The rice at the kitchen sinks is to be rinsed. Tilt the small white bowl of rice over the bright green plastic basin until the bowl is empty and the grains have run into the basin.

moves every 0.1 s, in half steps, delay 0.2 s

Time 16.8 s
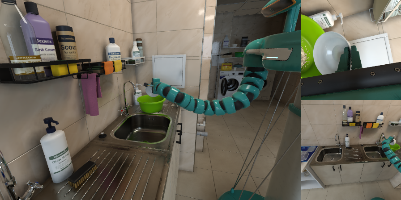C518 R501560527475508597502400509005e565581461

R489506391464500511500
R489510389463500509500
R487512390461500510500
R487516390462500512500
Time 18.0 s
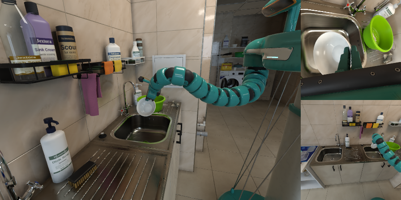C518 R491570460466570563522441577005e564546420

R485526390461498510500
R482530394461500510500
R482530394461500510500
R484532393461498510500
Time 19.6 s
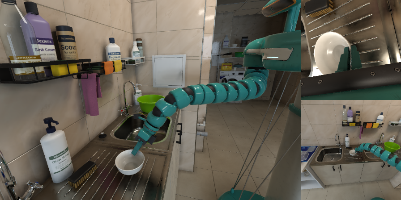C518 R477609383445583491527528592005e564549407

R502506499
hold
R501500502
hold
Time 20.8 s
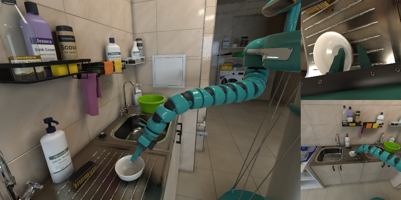C518 R476614382445583489526529592038e563552408

R514480503
R525458504
R534432506
R537414508
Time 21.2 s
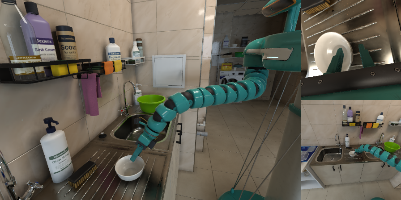C518 R477612382445583489526529592038e565550407

R534404505
R525412504
R516436503
R507462502
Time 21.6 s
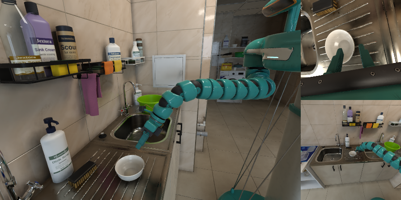C518 R484596384445583489526530592038e573542405

R503484501
hold
R503498501
hold
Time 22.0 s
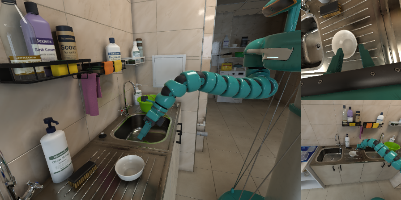C518 R486587384445583489526529592038e575538405

hold
hold
R503498501
R503498503
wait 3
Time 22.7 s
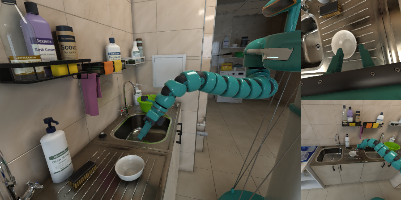C518 R486587384445583489526529592038e575538405

hold
hold
hold
hold
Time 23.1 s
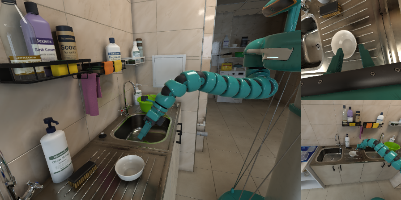C518 R486587384445583489526529592038e575538405

hold
hold
hold
hold
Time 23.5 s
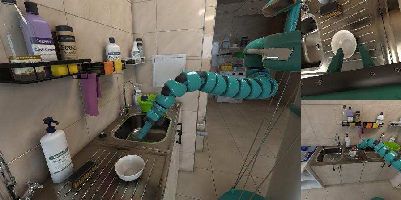C518 R486587384445583489526529592038e575538405

done
